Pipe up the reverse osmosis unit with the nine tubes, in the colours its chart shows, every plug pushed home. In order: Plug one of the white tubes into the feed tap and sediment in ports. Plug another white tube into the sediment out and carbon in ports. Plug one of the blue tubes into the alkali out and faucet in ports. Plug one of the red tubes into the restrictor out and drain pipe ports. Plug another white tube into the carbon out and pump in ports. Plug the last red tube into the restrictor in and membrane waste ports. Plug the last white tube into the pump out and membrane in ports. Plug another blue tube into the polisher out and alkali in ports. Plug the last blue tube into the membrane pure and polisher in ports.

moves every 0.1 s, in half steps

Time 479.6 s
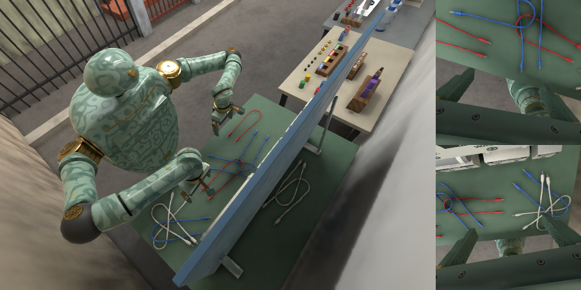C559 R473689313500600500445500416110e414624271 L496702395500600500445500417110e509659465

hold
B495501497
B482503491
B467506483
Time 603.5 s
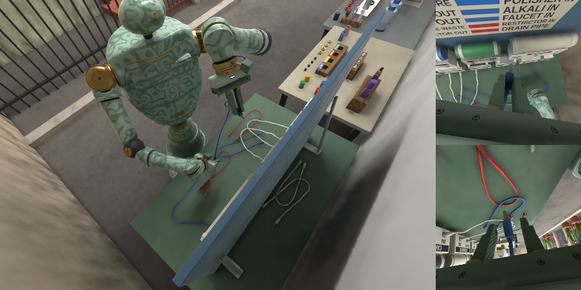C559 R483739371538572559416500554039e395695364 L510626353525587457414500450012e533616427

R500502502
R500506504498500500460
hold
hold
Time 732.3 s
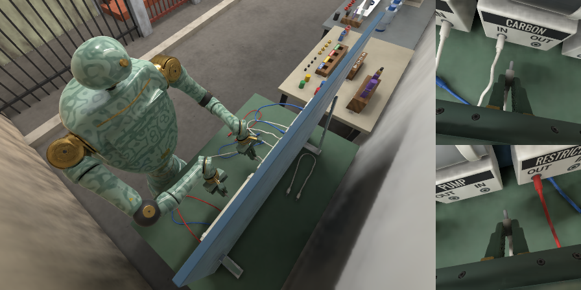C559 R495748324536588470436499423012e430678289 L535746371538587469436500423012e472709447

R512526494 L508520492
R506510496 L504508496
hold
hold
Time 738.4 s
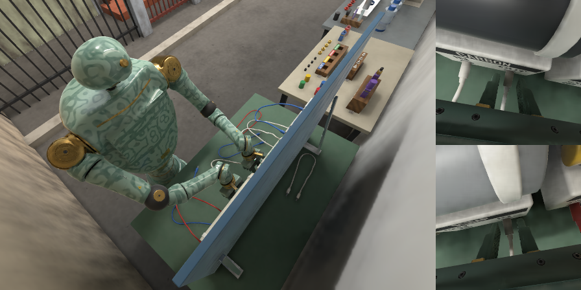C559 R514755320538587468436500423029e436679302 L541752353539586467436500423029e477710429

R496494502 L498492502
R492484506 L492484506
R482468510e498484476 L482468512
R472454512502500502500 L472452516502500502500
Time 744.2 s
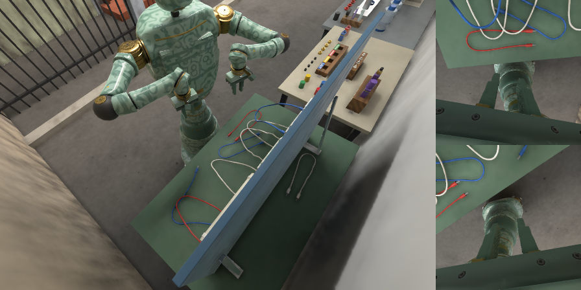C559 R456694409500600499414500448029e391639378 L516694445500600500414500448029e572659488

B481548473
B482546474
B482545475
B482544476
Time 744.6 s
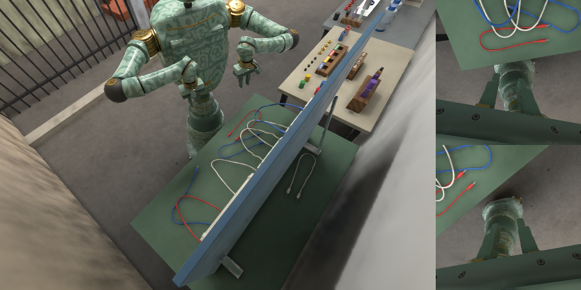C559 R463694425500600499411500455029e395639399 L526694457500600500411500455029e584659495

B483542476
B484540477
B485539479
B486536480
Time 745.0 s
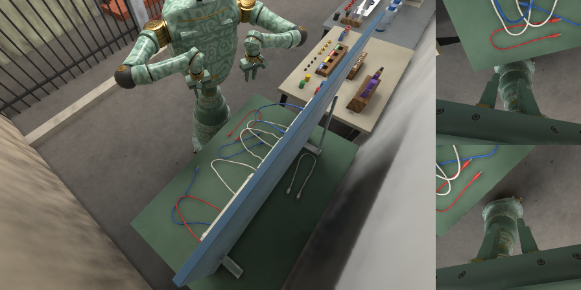C559 R470694439500600499408500461029e400639418 L534694466500600500408500461029e596659500

B487534481
B487532482
B488529483
B489526485
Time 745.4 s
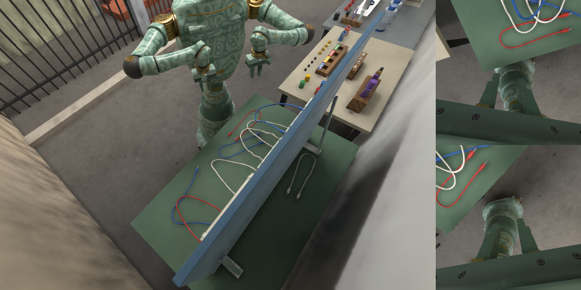C559 R476694450500600499406500466029e405639432 L542694473500600500406500467029e604659503

B490524487
B492522488
B493519489
B493515491
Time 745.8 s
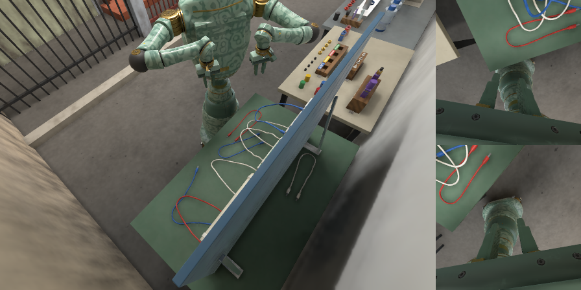C559 R480694457500600499405500470029e409639442 L547694477500600500405500470029e611659505

B495512493
B496510495
B497507497
B499503498
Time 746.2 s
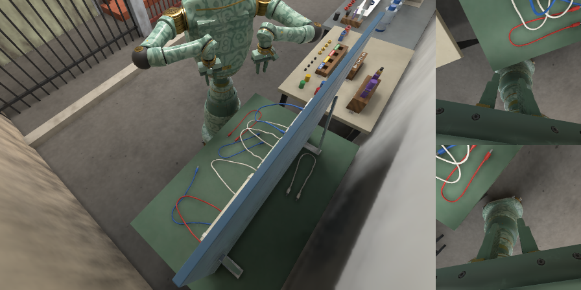C559 R482694460500600499404500471029e411639446 L550694480500600500404500472029e614659507

hold
hold
hold
hold
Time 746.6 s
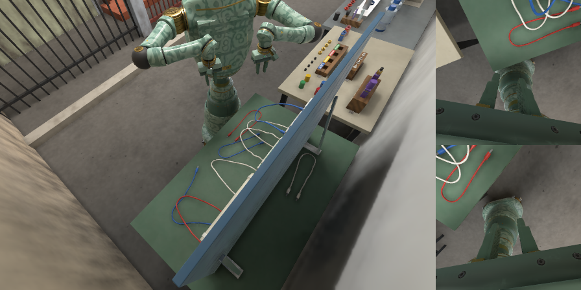C559 R482694460500600499404500472029e411639446 L549694479500600500404500472029e614659506

R504508496498504500500 L510498506
R508520488494510498500 L522496512500498500500
R518536478490520498500 L540494521500494500500
R526550470486528496500 L559492531500492500500
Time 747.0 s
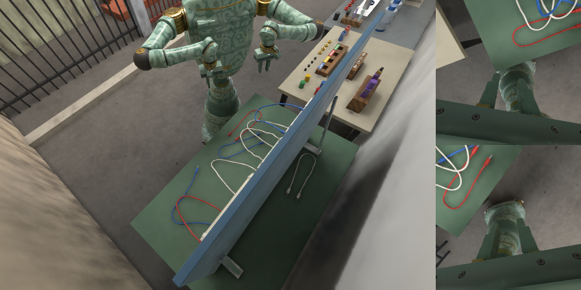C559 R484699457500600495402500479029e413642445 L554693482500600500405500470029e618658511

R533566459482536496500 L573492537500490500500e547492581
R537578453478542498500 L577492539500490500500e543492589
R537584447476544500500 L567492535502492500500e533490579
R539584447474544500500 L548494527502494498500
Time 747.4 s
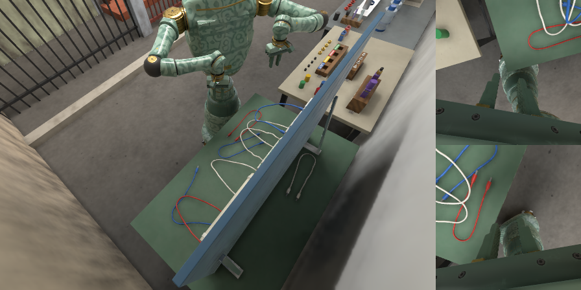C559 R491715447497598481400499508029e422651443 L569692489499600500407499464029e627656529

R539584447474546502500 L526496514
R537586447476546504500 L510498506
R537584447476544506500e584554511 L504500502500500500500
R539582449476544508500 L502500500
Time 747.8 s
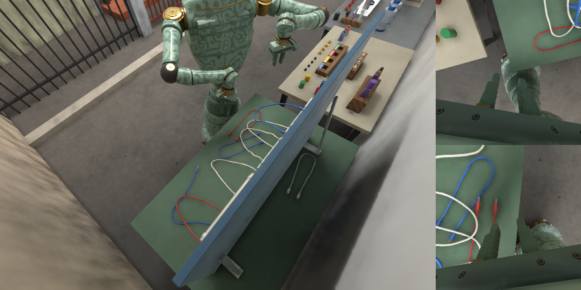C559 R499733436484593467409499541029e439661444 L573691491500600500407500462029e628654534

R537572455480538508500e582560527
R531558461482530506500e555598547
R520542474488522504500e533594547
R506528486492516504500e523554534
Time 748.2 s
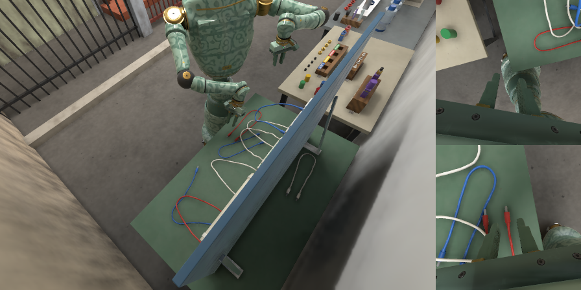C559 R506746428470588462421499561029e452678452 L573691491500600500407500462029e628654534

R502512494e512520514
hold
R500500500
hold
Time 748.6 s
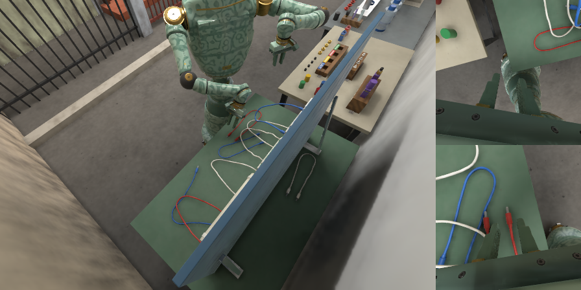C559 R506748428468587462423500564029e454680454 L573691491500600500407500462029e628654534

R500502498
R498512496
R498528494500502500500
R494550490500504500500
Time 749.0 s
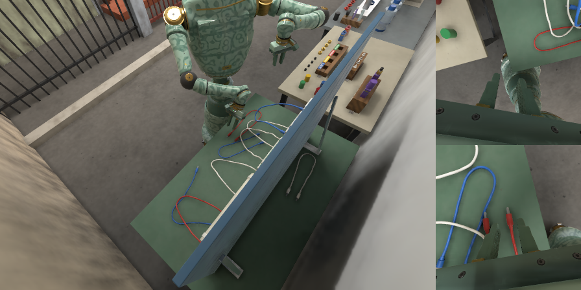C559 R506751427468587462423500564029e454681455 L573691491500600500407500462029e628654534

R494564486
R494560488500502500500
R496546494
R498528498
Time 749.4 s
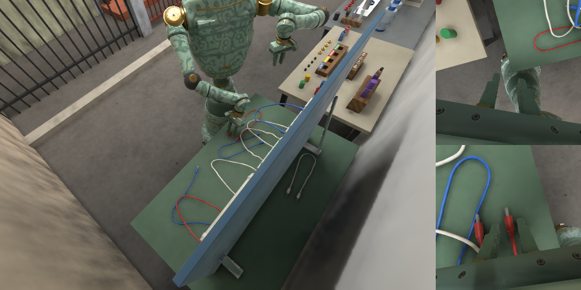C559 R504763424467586463425499566029e458686459 L573691491500600500407500462029e628654534

R500514500
R500504500
R500504500
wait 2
R500502500
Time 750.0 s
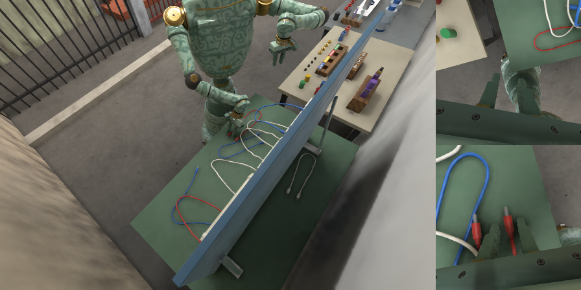C559 R504765424467586462424499565030e458686459 L573691491500600500407500462029e628654534

R500500500500500498470
hold
hold
R500500498
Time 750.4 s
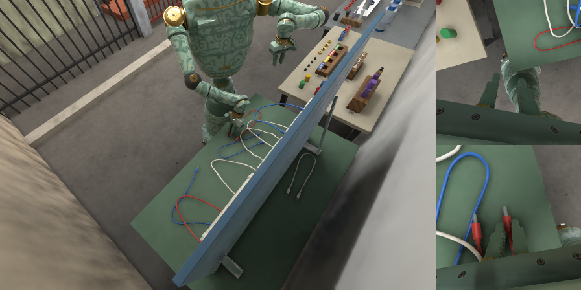C559 R504765424467587462424500565012e458686459 L573691491500600500407500462029e628654534

R500498500
R500490500
R500476500
R498458502500498500500
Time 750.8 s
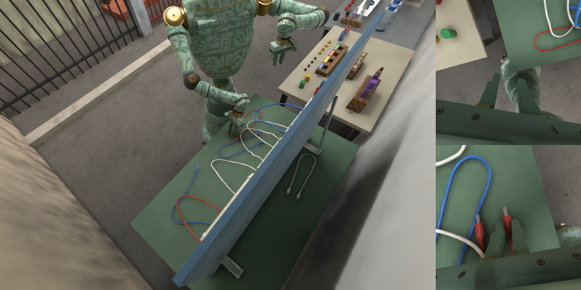C559 R505761424468587462424500565012e457686458 L573691491500600500407500462029e628654534

R498440504500496500500e480474476
R498424508500492502500e476466472
R498410510500486502500e472462470
R498404514500480502500
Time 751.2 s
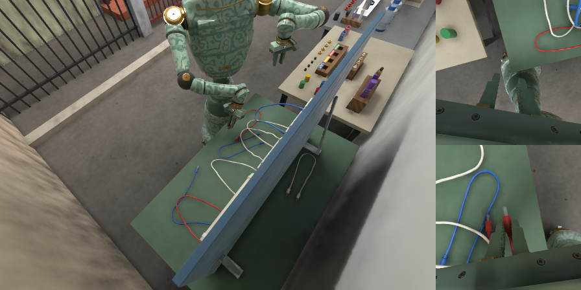C559 R505744426471587459419501558012e451679453 L573691491500600500407500462029e628654534

R498402516500478502500
R498402518500476502500
R500402518500474502500
R504404518500472502500
